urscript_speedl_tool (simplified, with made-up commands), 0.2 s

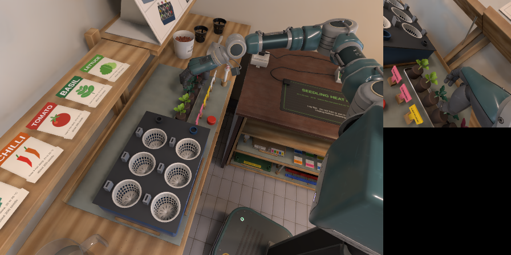R 31 608 654, -25 97 4, -95 -24 -20, 48, tips 15 15 124, 24 78 125, 6 78 125, -10 40 66, -22 39 59. Base. Camera 731, 4 81 59, 100 -5 0

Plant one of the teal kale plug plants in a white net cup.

speedl(in_tool([-0.001, 0.000, 0.070, 0.00, 0.00, 0.00]), a=5)
rq_move(128)
set_thumb([0.000, 0.000, 0.000])
set_index([0.000, 0.000, 0.000])
set_middle([0.000, 0.000, 0.000])
set_ring([0.000, 0.000, 0.000])
set_little([0.000, 0.000, 0.000])
set_base([0.000, 0.000, 0.00])
